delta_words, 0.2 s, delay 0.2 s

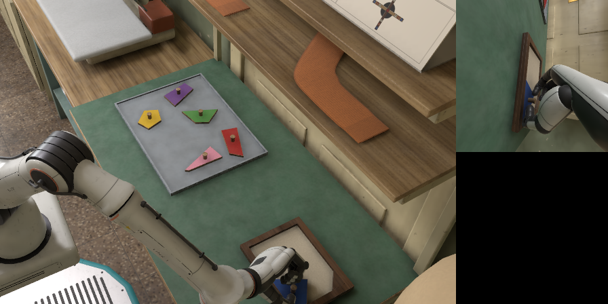R 170 1155 603, 69 72 -12, 18 -1 98, 16, tips 24 40 154, 24 93 156, 9 61 105, -14 57 93, -31 55 84. Camera 1980, 0 73 68, 100 0 0

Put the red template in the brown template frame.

R left 4 up 36 away 18 cw 1 open 1t500500500i500500500m500500500r500500500l500501500
